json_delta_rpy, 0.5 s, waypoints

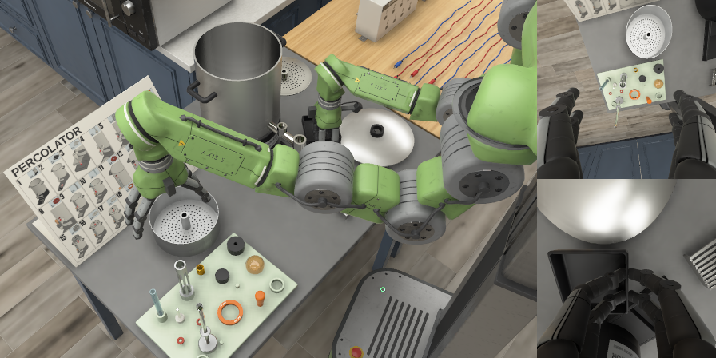R 447 -167 61, 0 0 -100, -57 82 0, 0, tips 18 -5 145, 18 8 146, -18 7 146, -18 -6 146. L 572 370 350, 0 0 -100, -48 -88 0, 126, tips 18 74 147, 18 -74 147, -18 -74 147, -18 74 147. Base. Camera 137 813 1256, 26 -53 -81, -89 -45 1

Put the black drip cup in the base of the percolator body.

{"right": {"position": {"x": -52.0, "y": 99.0, "z": 5.1}, "rotation": {"roll": 0.1, "pitch": 0.1, "yaw": 33.2}, "thumb": {"thumb_x": 0.0, "thumb_y": 28.0, "thumb_z": -19.0}, "index": {"index_x": 0.0, "index_y": -40.6, "index_z": -31.4}, "middle": {"middle_x": 0.0, "middle_y": -40.7, "middle_z": -31.6}, "ring": {"ring_x": 0.0, "ring_y": 39.8, "ring_z": -31.7}}, "left": {"position": {"x": -0.4, "y": 0.2, "z": 0.1}}, "base": {"forward": 0.1, "left": 0.0, "turn_left": 0.0}}
